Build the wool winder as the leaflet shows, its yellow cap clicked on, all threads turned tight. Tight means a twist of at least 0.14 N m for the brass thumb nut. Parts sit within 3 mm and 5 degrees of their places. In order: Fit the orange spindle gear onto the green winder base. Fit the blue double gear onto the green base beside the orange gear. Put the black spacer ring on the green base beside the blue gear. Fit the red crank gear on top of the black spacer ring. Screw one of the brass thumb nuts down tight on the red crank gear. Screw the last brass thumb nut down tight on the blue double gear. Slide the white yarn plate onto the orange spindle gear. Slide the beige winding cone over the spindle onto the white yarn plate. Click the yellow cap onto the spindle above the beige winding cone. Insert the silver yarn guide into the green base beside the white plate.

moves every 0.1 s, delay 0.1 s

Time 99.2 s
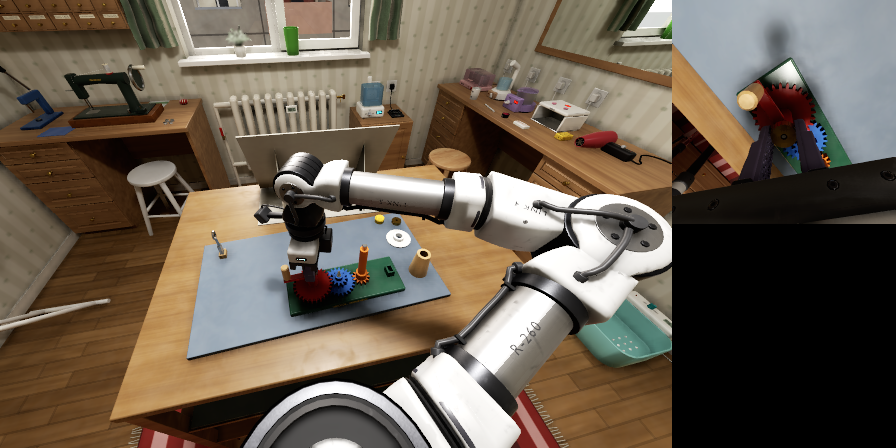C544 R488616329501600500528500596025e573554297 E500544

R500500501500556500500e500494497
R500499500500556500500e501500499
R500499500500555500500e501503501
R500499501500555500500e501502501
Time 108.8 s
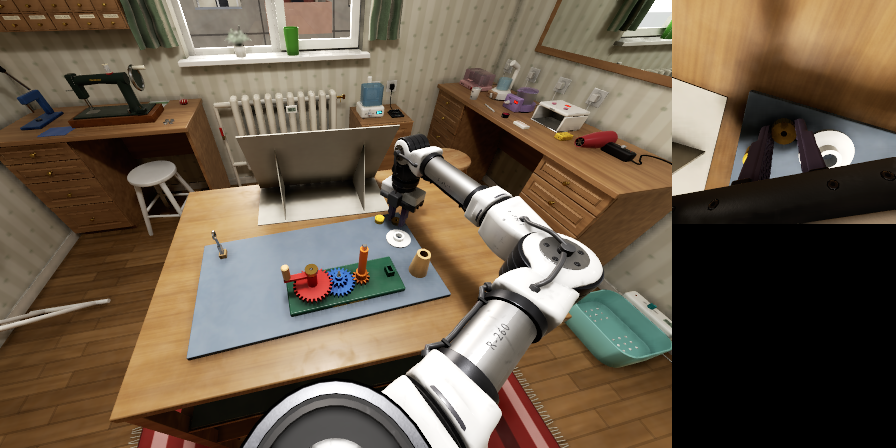C544 R545633389501600501571500429026e574576303 E500544

hold
R495489494500493500500
R488480486500483500500
R482478477500473500500
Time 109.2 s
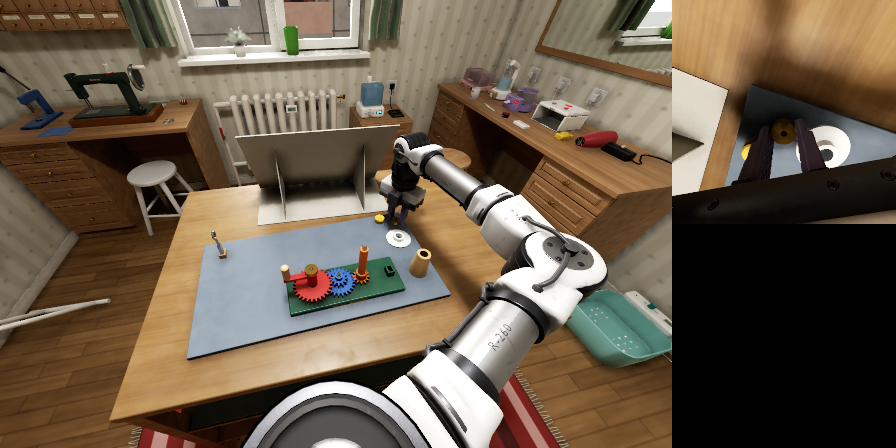C544 R542629386501600501579500438026e575574301 E500544

R477481471500466501500e509494486
R475484468499462501500e509499486
R474486467499461500500e508499487
R473488467500461500500e507498488
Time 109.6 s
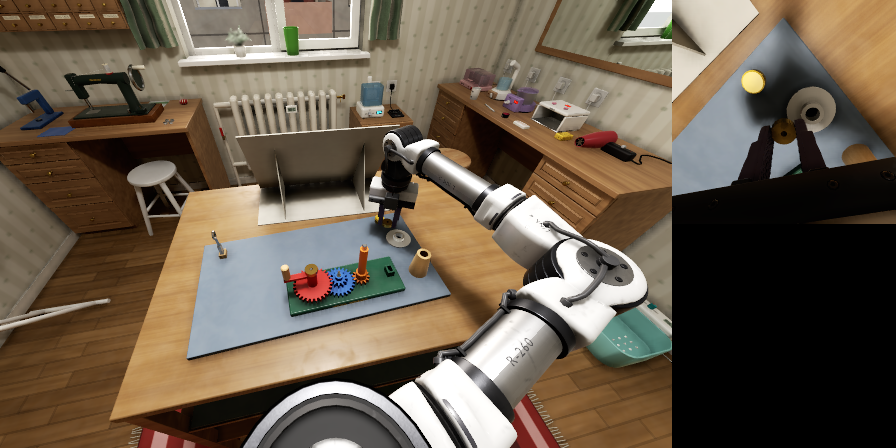C544 R532622372501600501599499488026e579572295 E500544

R473489468500461501500e506497489
R474490467499461501500e504499492
R474491467499461500500
R474492468499461500500
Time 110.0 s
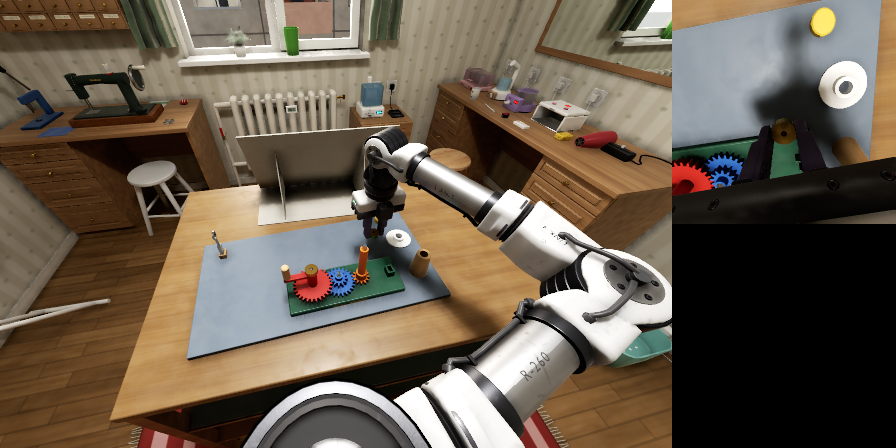C544 R521618357501600501589499545026e582571290 E500544

R474493467499461500500
R474494467499461500500
R474494468500461501500e500495498
R474497469500463501500e500488497
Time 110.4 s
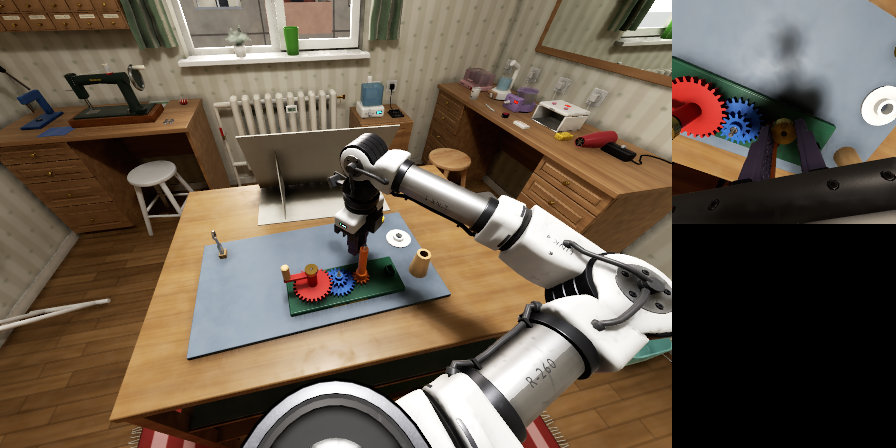C544 R510615343501600501549499587026e582571289 E500544

R477499471500466500500e499493500
R483502478499474500500e499502503
R488505486499483501500e498505504
R494504494499492501500
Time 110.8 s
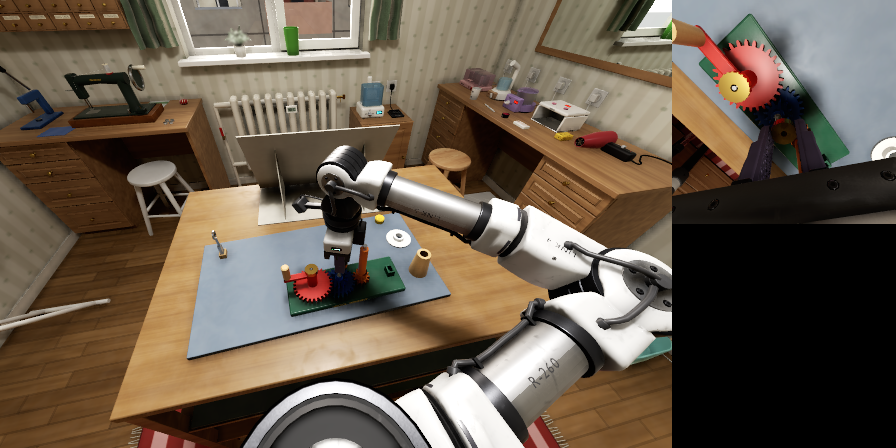C544 R503616333501600501511499599026e582570290 E500544

hold
hold
hold
R501502500
R502504500
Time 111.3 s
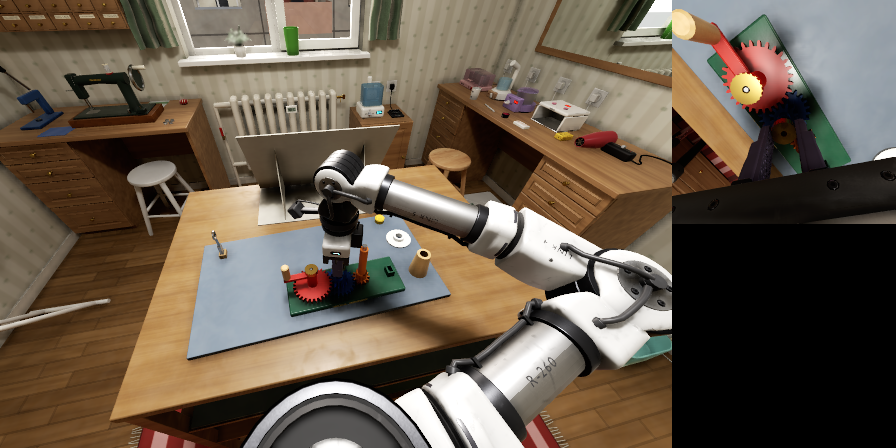C544 R502617333500600500509500600026e582570290 E500544

R501506500
R500506500
R500505500
R500505500
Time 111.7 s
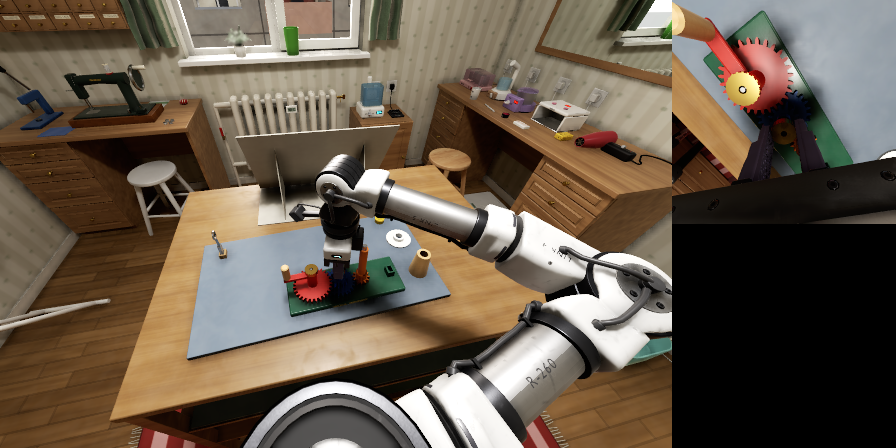C544 R503619333500600500509500600026e582571290 E500544

R500505500
R500504500
R500504500
R500500500
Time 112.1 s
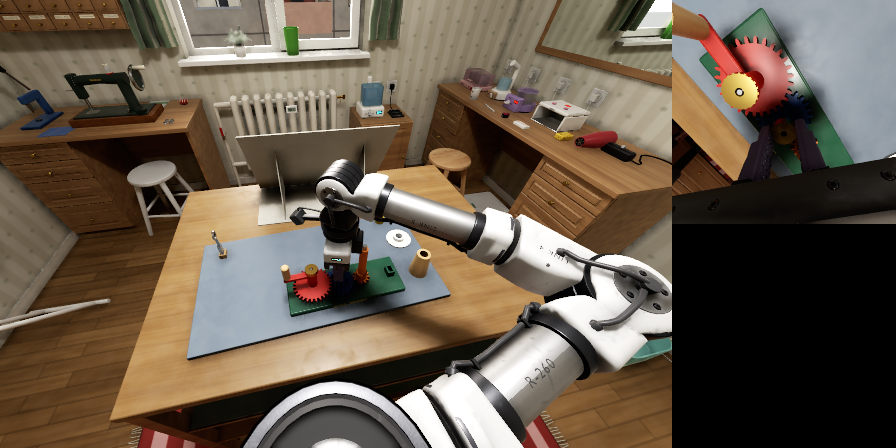C544 R503621333500600500509500600026e582572290 E500544

hold
hold
hold
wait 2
R500500500500508500500
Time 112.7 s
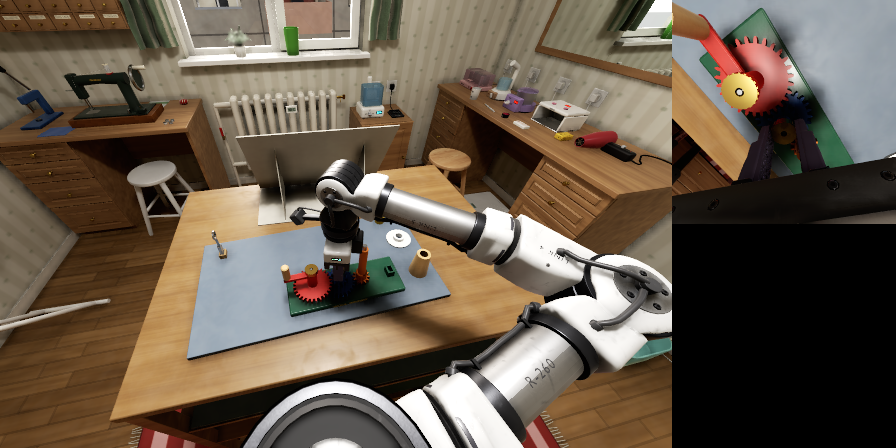C544 R503621333500600500509500600026e582572290 E500544

R500501500500518500500
R500501500500532500500
R500501500500544500500
R500500500500550500500
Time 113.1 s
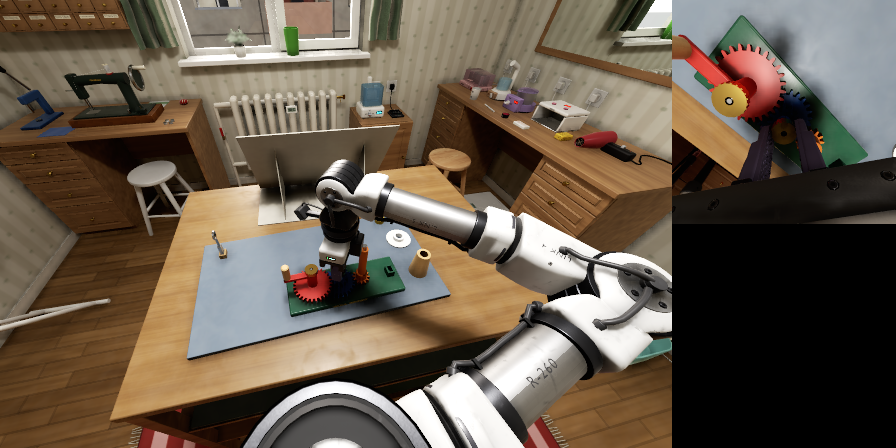C544 R503621333500600500543500590026e582568289 E500544

R500500500500551499500
R500500501500551499500
R500500501500551500500
R500500501501551500500e498486496
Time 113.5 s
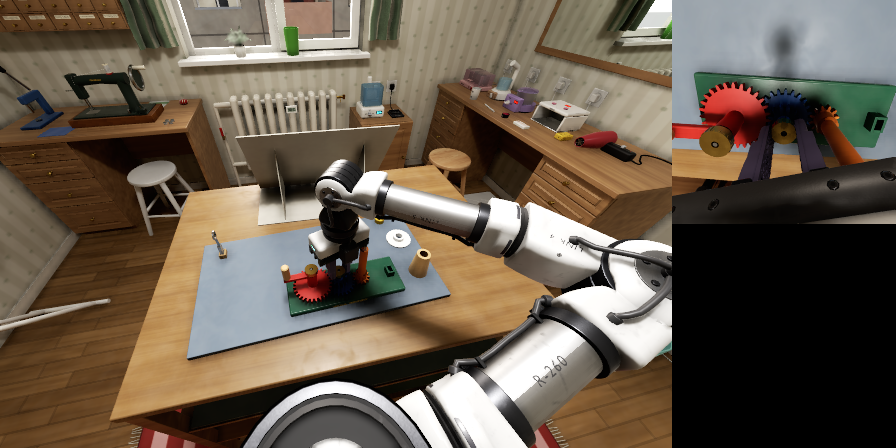C544 R503621333500600500593500536026e581561287 E500544

R501500501501551499500
R501500501500552500500
R501500501500552500500
R501500501500551499500e497487498
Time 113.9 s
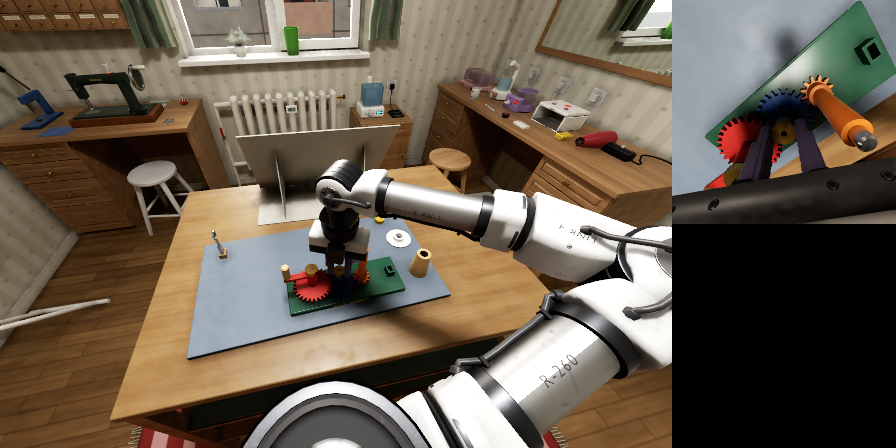C544 R503621332500600500592500461026e580554285 E500544

R501500501500551499500e500501501
R501500501500551499500
R501500501500551499500e497488498
R501500501500552499500
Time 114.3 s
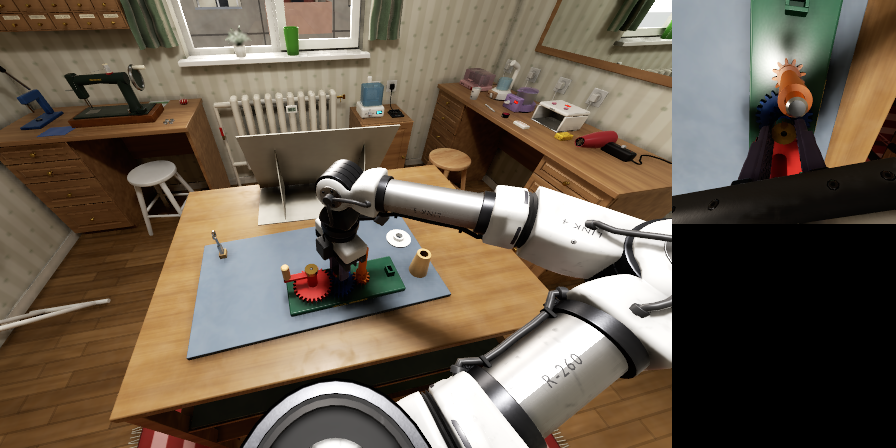C544 R503621332500600500539500408026e579551285 E500544

R501500501500548499500e499498501
R501500501500530499500e504509502
R501500500500511500500
hold
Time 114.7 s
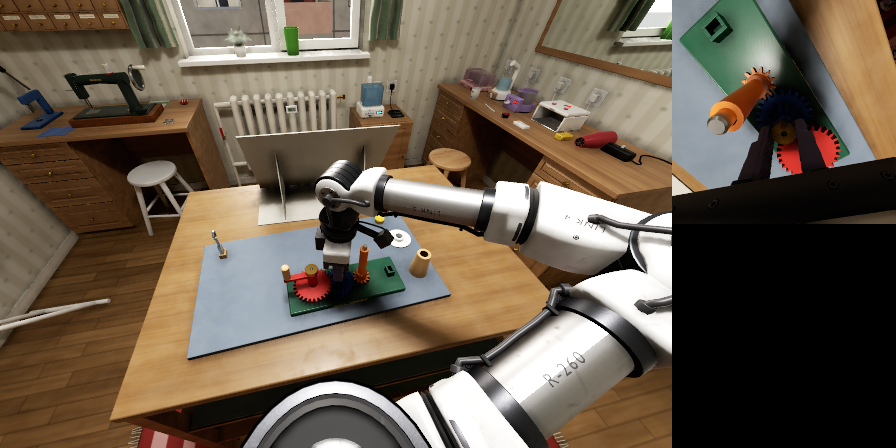C544 R503621332500600500485500401026e579552285 E500544

hold
R501500500500499500510
hold
hold
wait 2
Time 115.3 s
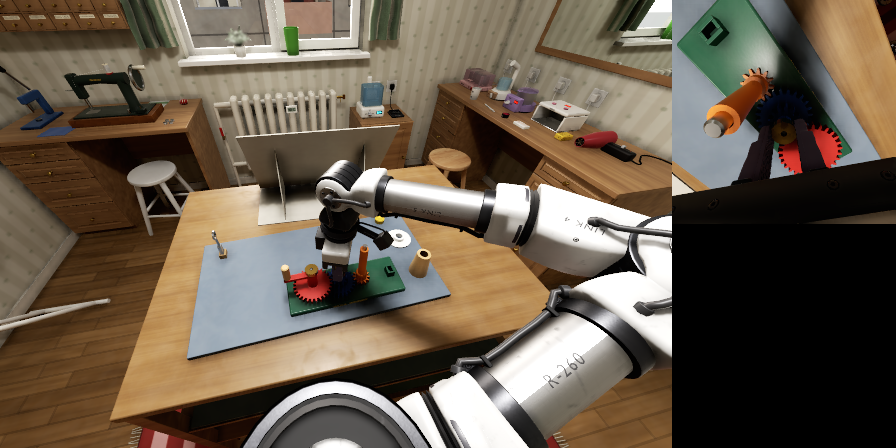C544 R503621332500600501484501401036e580552285 E500544

hold
R500500500500499500500
R500500500500492500500
R500500500500483500500
